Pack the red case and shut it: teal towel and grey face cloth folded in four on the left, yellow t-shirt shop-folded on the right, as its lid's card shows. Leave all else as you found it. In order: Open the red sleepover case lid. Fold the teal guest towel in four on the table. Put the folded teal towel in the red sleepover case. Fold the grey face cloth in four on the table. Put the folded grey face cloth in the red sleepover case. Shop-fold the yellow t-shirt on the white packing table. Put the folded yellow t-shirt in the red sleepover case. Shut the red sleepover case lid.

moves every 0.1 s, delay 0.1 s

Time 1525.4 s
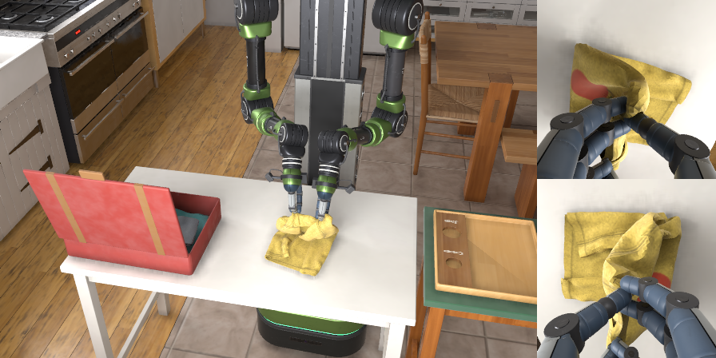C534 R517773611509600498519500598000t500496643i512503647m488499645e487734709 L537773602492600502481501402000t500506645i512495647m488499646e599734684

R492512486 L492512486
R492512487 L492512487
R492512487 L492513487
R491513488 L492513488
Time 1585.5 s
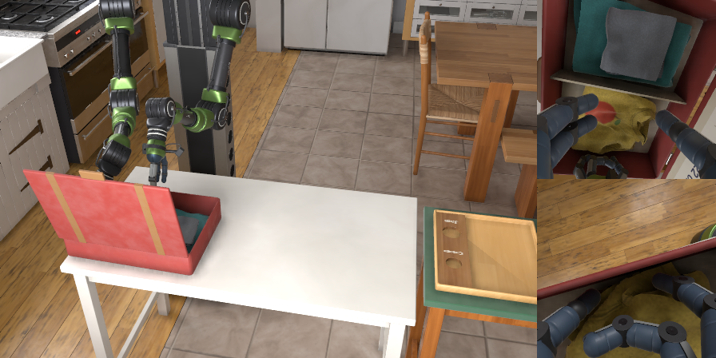C534 R350795638471595511542502591022t500466646i512533647m488477603e363739734 L409757626493599488493488401056t500537645i512465647m488464646e445745720

R500506501m500501497
R499507501
R499507501
R499507501
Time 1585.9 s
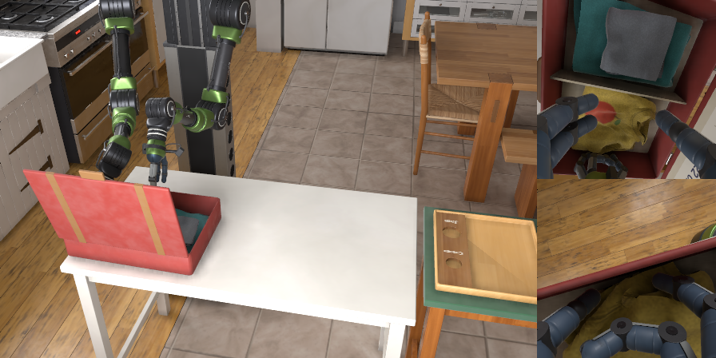C534 R350797638471595511542502591023t500466646i512533647m488478598e364738734 L409757626493599488493488401056t500537645i512465647m488464646e445745720

R500507501
R500507502
R500507502
R500507501
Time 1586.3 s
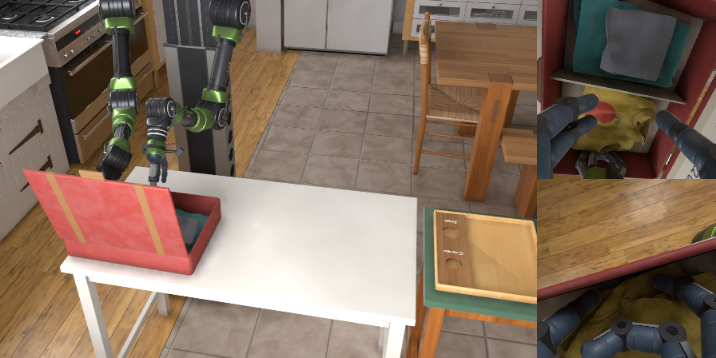C534 R350799638471595511542502591023t500466646i512533647m488478598e363738733 L409757626493599488493488401056t500537645i512465647m488464646e445745720

R499507501
R499507501
hold
R500504501
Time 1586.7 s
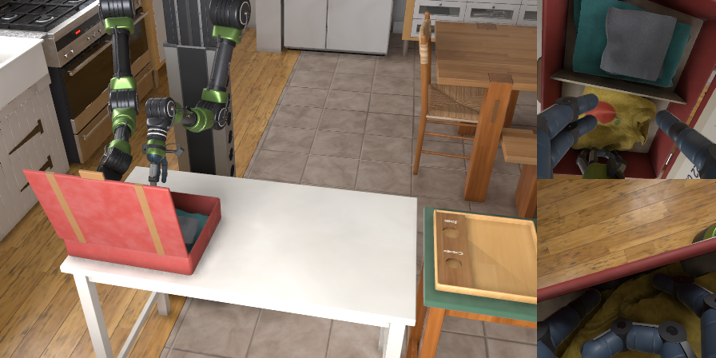C534 R350801638471595511542502591023t500466646i512533647m488478598e363738733 L409757626493599488493488401056t500537645i512465647m488464646e445745720

hold
hold
hold
hold
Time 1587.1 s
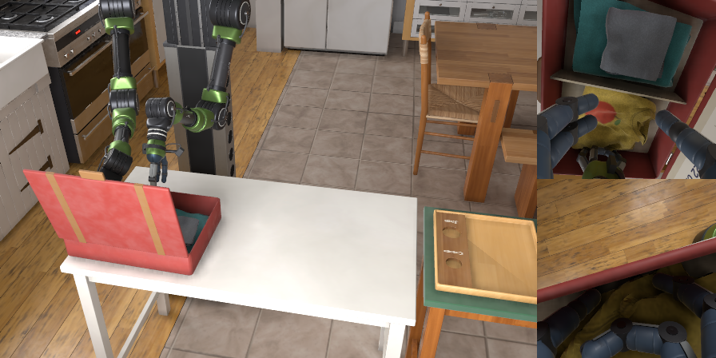C534 R350803638471595511542502591023t500466646i512533647m488478598e363738733 L409757626493599488493488401056t500537645i512465647m488464646e445745720

R500500501
R501500501
R502501501
R503501501
R504501500 L499499501
R505501500
R506501500
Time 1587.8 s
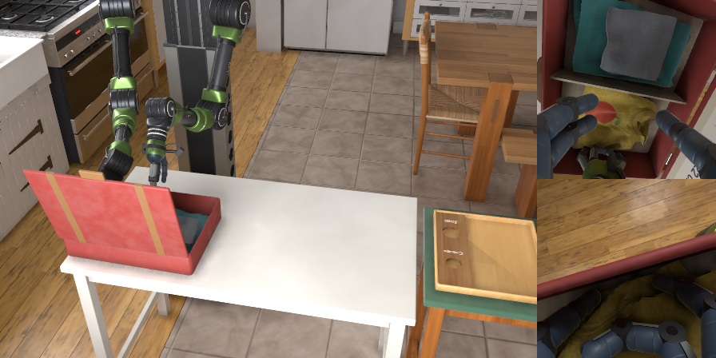C534 R351803638471595511542502591023t500466646i512533647m488478598e364738733 L409757626493599488493488401056t500537645i512465647m488464646e445745720

R507501500 L500499501
R507501500
R507501500
R507501500
